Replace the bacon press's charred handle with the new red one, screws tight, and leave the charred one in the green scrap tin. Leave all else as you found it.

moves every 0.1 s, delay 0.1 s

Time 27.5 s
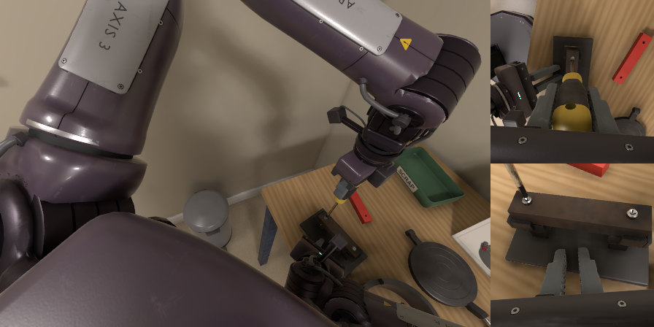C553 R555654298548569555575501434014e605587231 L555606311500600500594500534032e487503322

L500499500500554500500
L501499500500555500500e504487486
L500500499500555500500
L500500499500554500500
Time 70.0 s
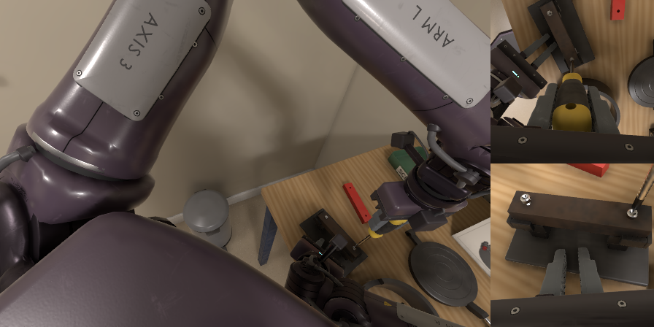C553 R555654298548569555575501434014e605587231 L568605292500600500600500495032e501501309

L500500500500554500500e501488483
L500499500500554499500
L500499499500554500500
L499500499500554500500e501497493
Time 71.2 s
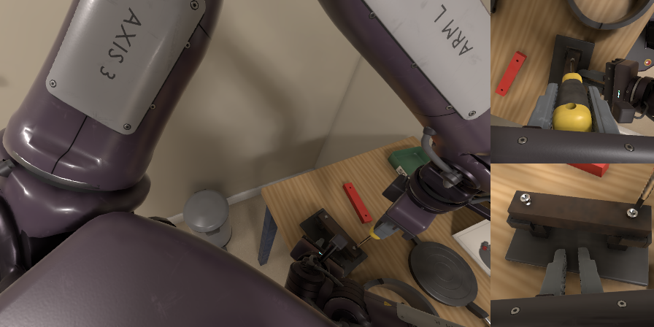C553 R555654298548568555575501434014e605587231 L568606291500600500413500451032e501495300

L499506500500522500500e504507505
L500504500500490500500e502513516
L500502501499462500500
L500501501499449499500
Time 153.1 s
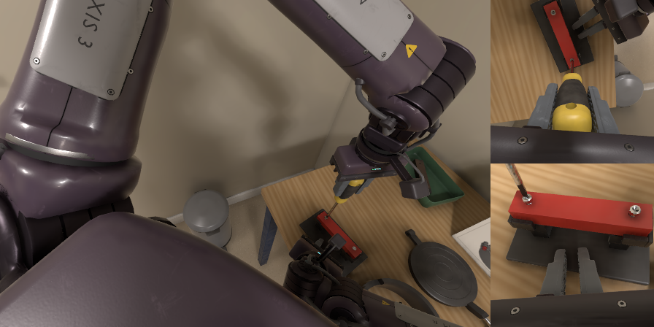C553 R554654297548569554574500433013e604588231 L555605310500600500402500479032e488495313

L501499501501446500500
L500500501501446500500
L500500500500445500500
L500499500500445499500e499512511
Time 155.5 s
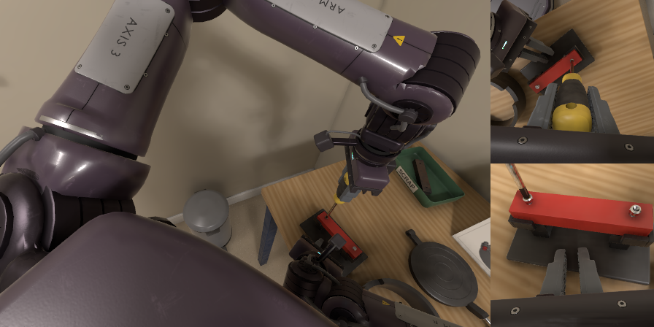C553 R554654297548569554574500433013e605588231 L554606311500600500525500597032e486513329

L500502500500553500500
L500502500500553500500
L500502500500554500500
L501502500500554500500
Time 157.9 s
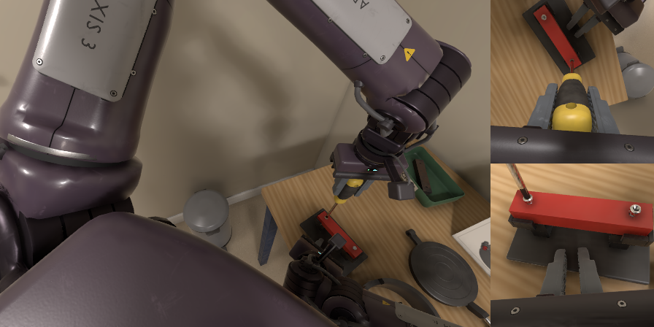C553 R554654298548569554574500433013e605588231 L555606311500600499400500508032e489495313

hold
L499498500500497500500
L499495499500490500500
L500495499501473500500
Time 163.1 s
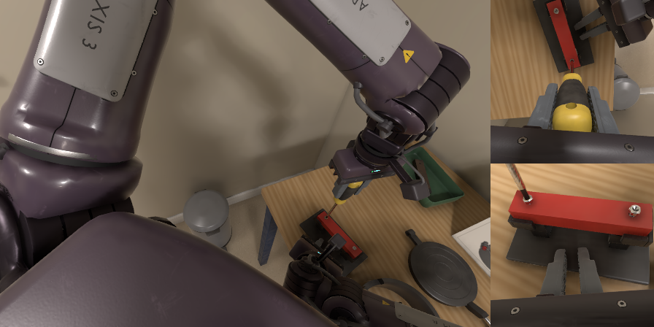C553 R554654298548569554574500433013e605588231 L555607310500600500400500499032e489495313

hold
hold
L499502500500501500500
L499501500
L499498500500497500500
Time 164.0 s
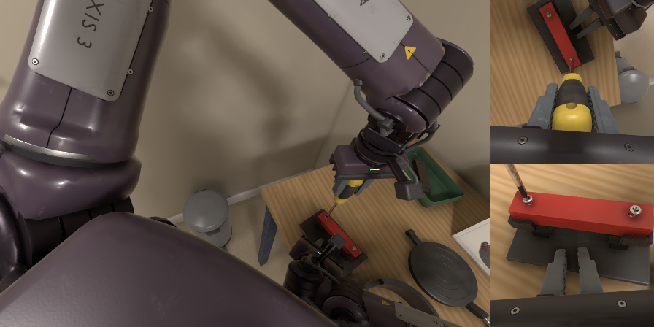C553 R554654297548569554574500433013e604588231 L555605310500600500402500478032e488496315

L501499501500446500500
L501500501500446500500
L501500501501446500500
L500499501501446500500
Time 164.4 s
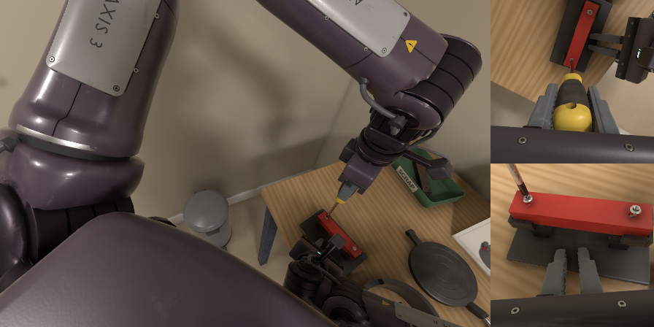C553 R554654297548569554574500433013e604588231 L555605310500600499441499419032e487501320

L500499501500446500500e499512510
L499500501500445500500
L499500501500445500500
L499500501500446500500
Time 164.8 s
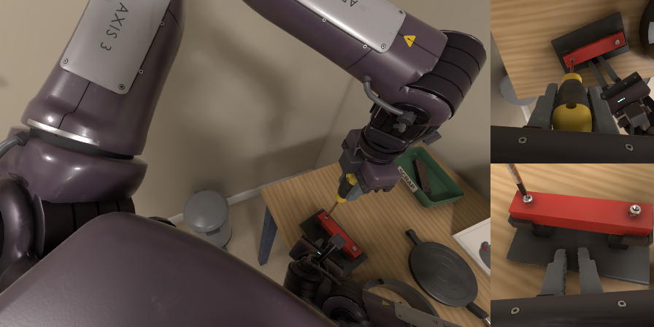C553 R554654297548569554574500433013e604588231 L555605311500600500530500405032e487508326

L499500501501446500500e500511507
L498500500501446500500
L498499500500446500500e499509506
L498500500500446500500e499502502
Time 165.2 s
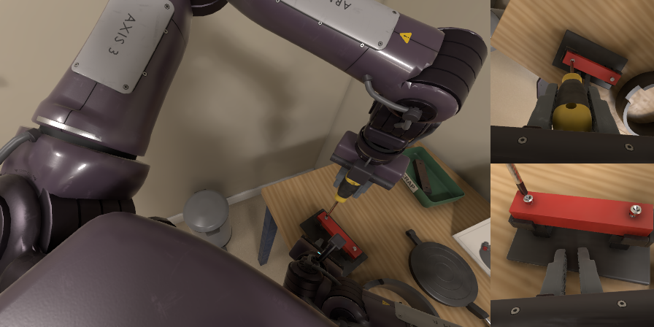C553 R554654297548569554574500433013e604588231 L555605312500600500586500448032e486512328

L498500500500446500500e500502501
L498500499500445500500e499500500
L498500499500445500500e499501501
L498499499500446500500e500498499
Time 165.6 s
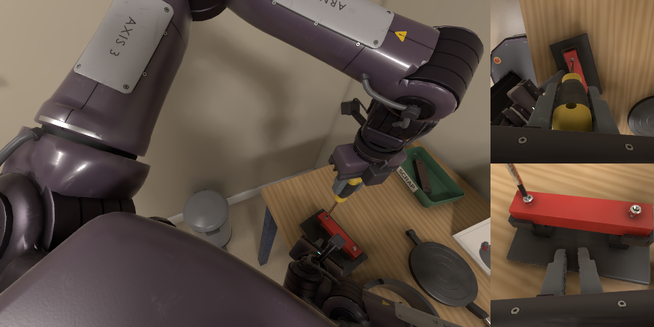C553 R554654297548569554574500433013e604588231 L554605312500600500596500529032e486513329

L499499499500446500500e500500500
L499500498500446500500e501501500
L499501498500448500500e500501501
L499503499500460500500
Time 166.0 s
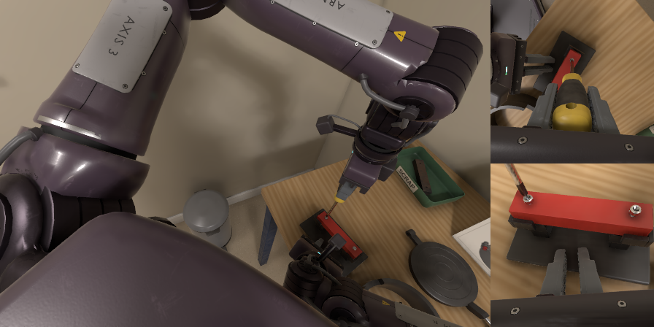C553 R554654297548569554574500433013e604588231 L554605311500600500544500590032e485513329

L499505499500478500500
L500504500500510500500
L500502501500538500500e502492494
L500502501500550500500
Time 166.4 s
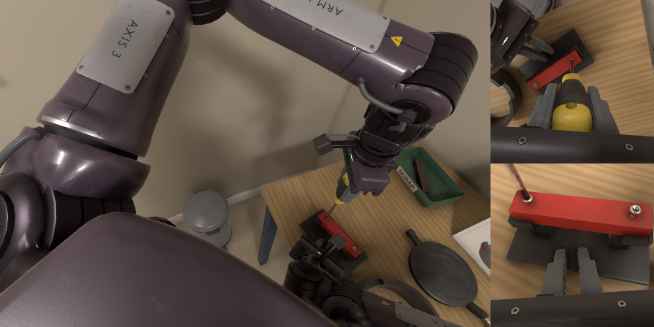C553 R554654297548569554574500433013e604588231 L554607311500600500517500599032e486514330

L500502500500553500500
L501502500500554500500
L501502500500554500500
L501502500500554500500
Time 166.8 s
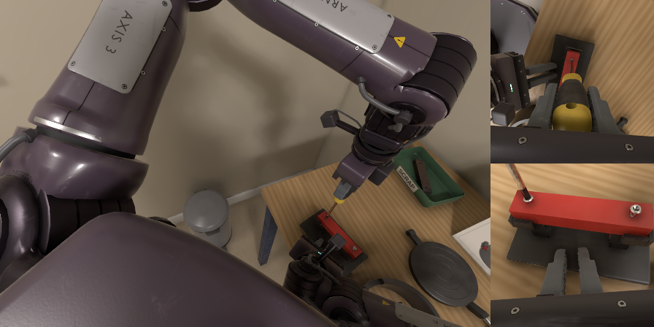C553 R554654298548569554574500433013e605588231 L554606312500600500586500551032e486508326

L500502499500554500500
L500502499500553500500e504488489
L500502499500553500500
L500502499500554500500
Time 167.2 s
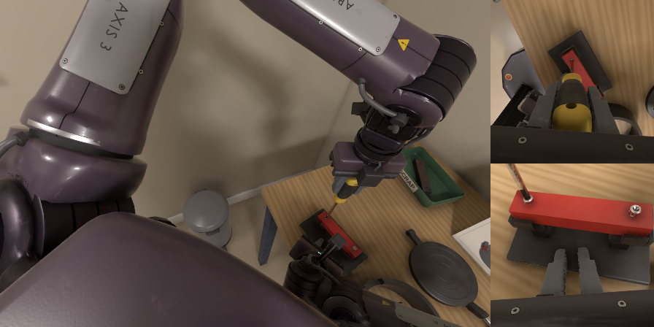C553 R554654298548569554574500433013e605588231 L555606312500600500597500474032e487503322

L500502498500554500500
L500502498500554500500e506487485
L500502498500553501500
L500502498500553500500
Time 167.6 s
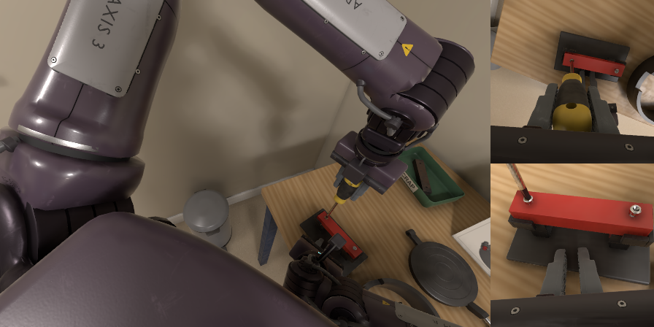C553 R554654298548569554574500433013e605588231 L555607311500600500549500413032e489498316

L499502498500554500500e503496493
L499502499500554500500e502499497
L499502499500553500500e501500499
L498502499500553500500e501501501
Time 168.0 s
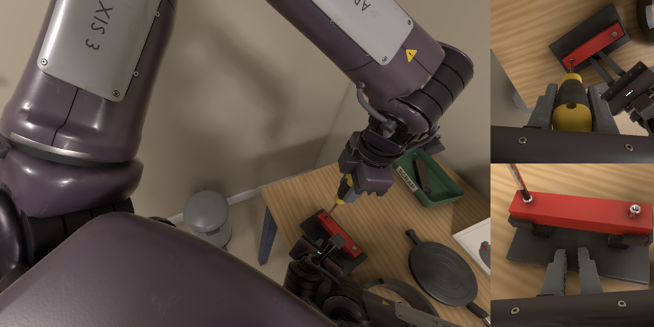C553 R554654298548569554574500433013e604588231 L555607311500600500481500402032e489496314

L498502499500553500500e501500499
L498502500500553500500e501499498
L498502500500554500500e501501500
L498502500500554500500e501503503
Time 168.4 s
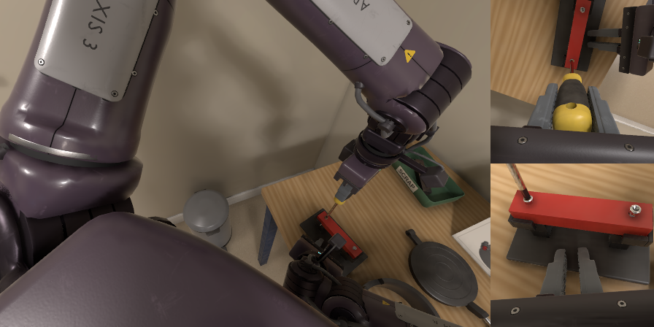C553 R554654298548569554574500433013e605588231 L555607310500600500412500453032e489496313

L498502500500550500500e501502502
L499502500500531500500
L499502500500512500500
hold
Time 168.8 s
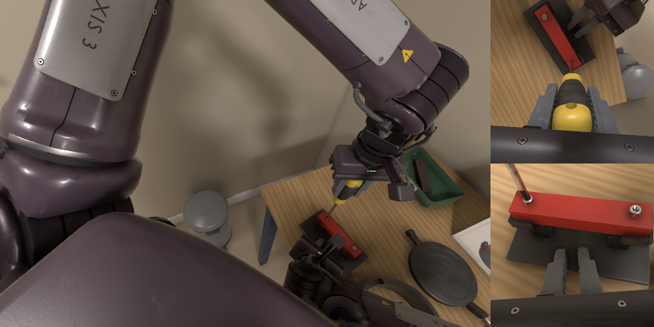C553 R554654298548569554574500433013e605588231 L555607310500600499400500507032e489496313

hold
L500498499500497500500
L500495499500490500500
L500495499500472500500
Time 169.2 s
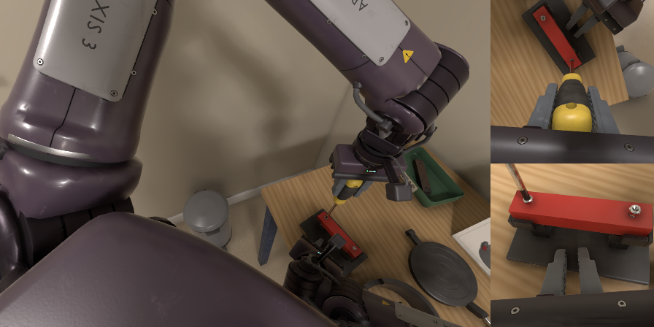C553 R554654298548569554574500433013e604588231 L555607310500600500400500507032e489495313

L500497500500455500500
L501499500500447500500
L502500500500445500500
L501500501501446500500
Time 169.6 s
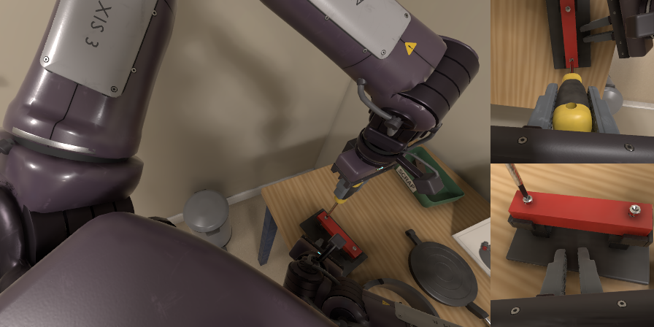C553 R554654297548569554574500433013e604588231 L555605310500600500414500450032e488499318

L500499501501446500500
L500499501500446499500e500512510
L500500501500446499500
L500500501500445500500
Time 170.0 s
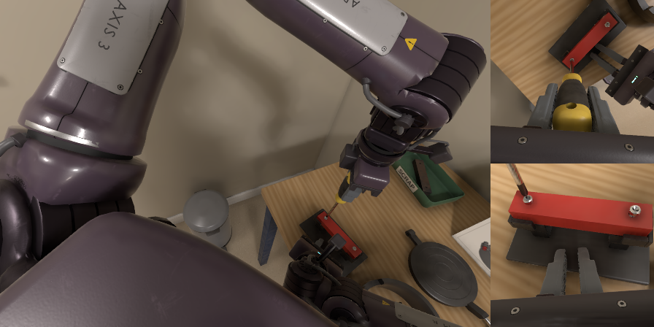C553 R554654297548569554574500433013e604588231 L555605311500600500478500402032e487505323

L499500501500445500500
L499500501500446500500
L499500501500446500500e500511506
L499500501500446500500
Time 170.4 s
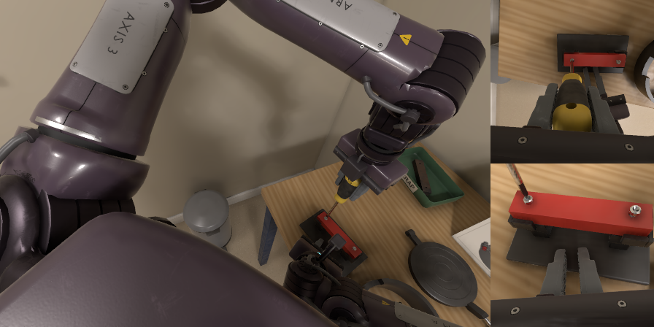C553 R554655297548569554574500433013e604588231 L555606311500600500558500418032e486511328

L498499500500446500500e499503502
L498499500500446500500e499500501
L498500500500446500500e500498499
L498500499500445500500e500501501
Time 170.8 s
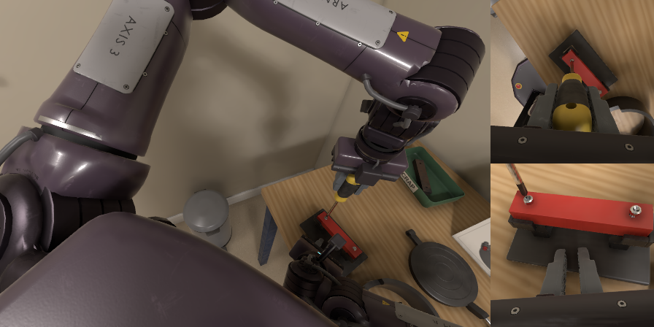C553 R554654297548569554574500433013e604588231 L555605312500600500599500487032e486513329

L498499499500445500500e500501501
L498500499500446500500e500501500
L498500499500446500500e500499499
L498499498500445500500e500500500
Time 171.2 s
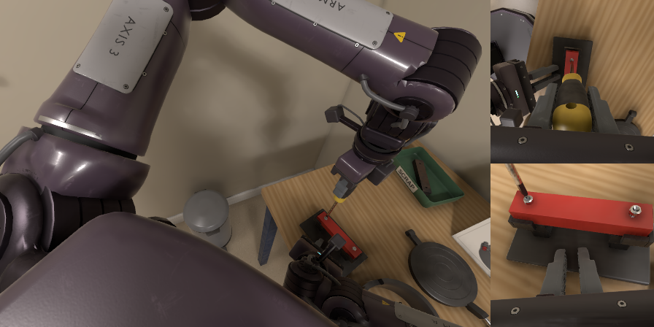C553 R554654297548569554574501433013e604588231 L554605312500600500576500564032e485513329

L499500498500448500500
L499504498500460500500
L499506499500478500500
L500504501500510500500
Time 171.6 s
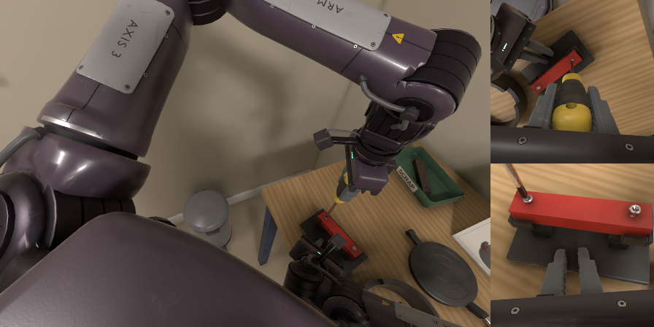C553 R554654297548569554574500433013e604588231 L554606311500600500513500599032e486515330

L500502501500538500500
L500502501500551500500
L501502501500554500500
L501502500500554500500e503488492
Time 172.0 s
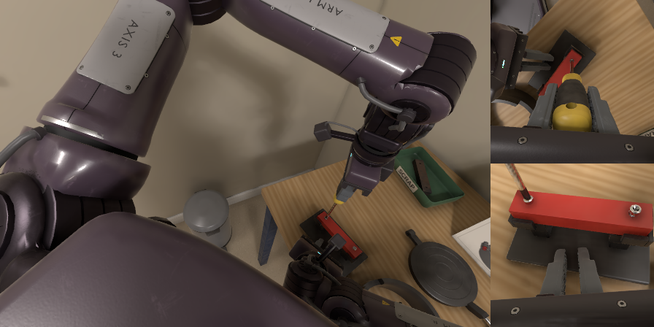C553 R554654298548569554574500433013e605588231 L554607312500600500551500586032e486514330

L501502500500553500500
L501502499500553500500
L501502499500554500500e503488490
L501502499500554500500
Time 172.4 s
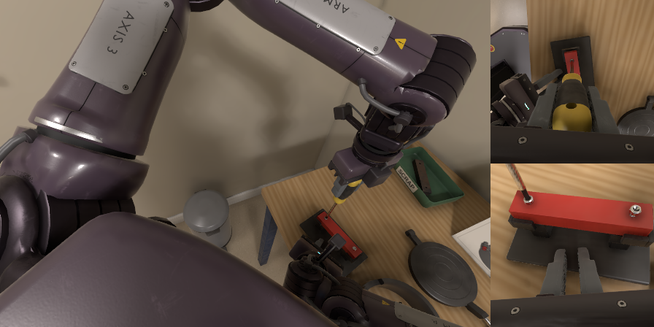C553 R554655298548569554574500433013e604588231 L555607312500600500597500524032e487509327

L501502499500554500500
L500502498500554500500
L500502498500553500500e503487488
L500502498500553500500
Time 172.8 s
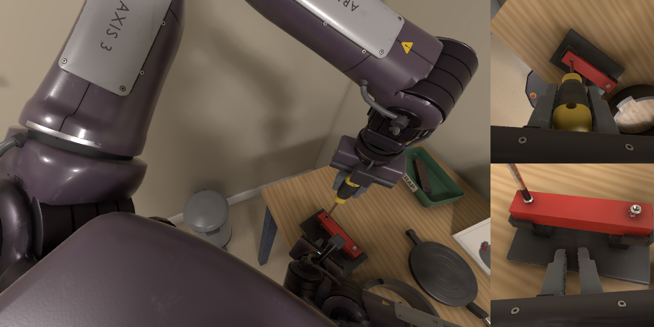C553 R554654298548569554574500433013e604588231 L555607312500600500579500438032e488502320

L500502498500554500500
L500502498500554500500
L499502499500553500500e504489485
L499502499500553500500e502494491
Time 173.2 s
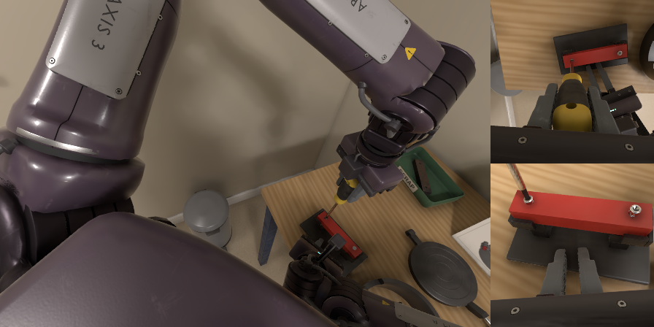C553 R554654298548569554574500433013e605588231 L556607311500600500511500401032e489497315

L499502498500554500500e502498497
L499502499500554500500e502500499
L498502499500553500500e500501501
L498502499500553500500e500500500
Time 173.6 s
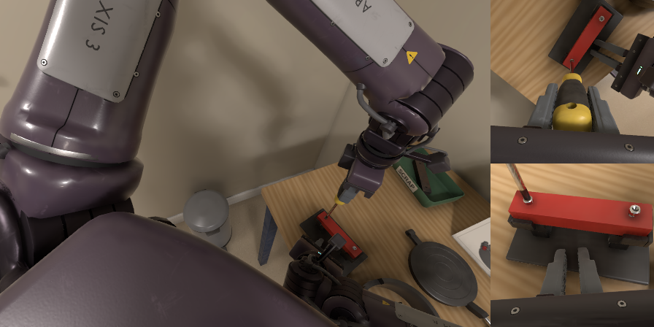C553 R554654298548569554574500433013e604588231 L555607311500600500444500417032e489496314

L498502500500554500500e501500500
L498502500500554500500e500501502
L498502500500550500500
L499501500500531500500
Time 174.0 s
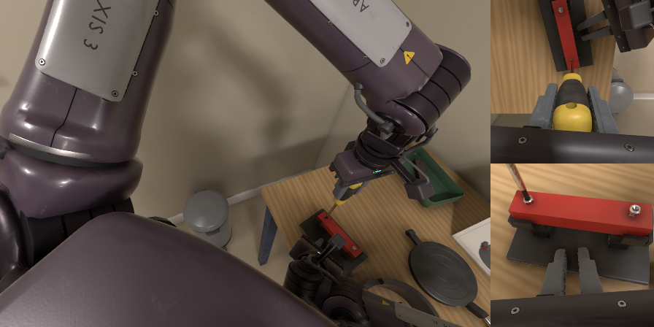C553 R554654298548569554574500433013e604588231 L555607310500600500402500482032e489496314

hold
L500501500500503500500
hold
hold
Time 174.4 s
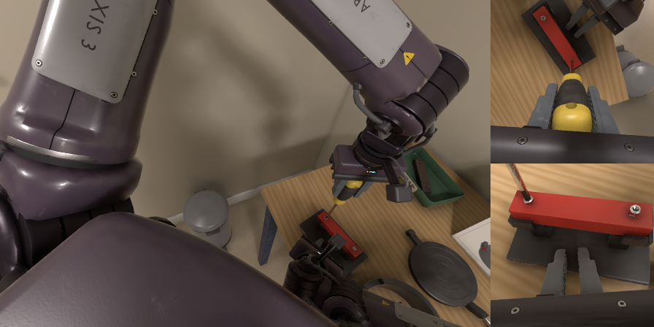C553 R554654298548569554574500433013e604588231 L555607310500600500400500509032e489495312

L499498499500497500500
L499495499500490500500
L500495499500472500500
L501498500500454500500
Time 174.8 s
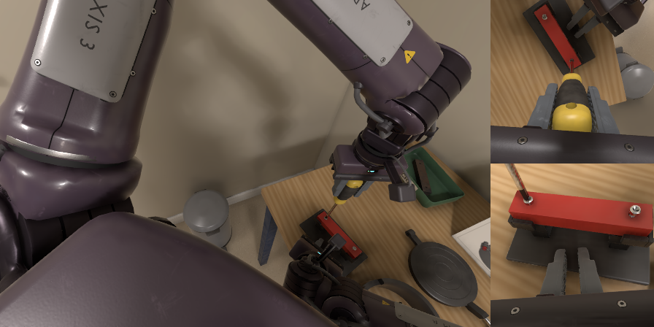C553 R554654297548569554574500433013e604588231 L554606310500600500400500496032e488495314

L501499501500447500500
L501499501500446500500
L501500500501446500500
L501500500501446500500
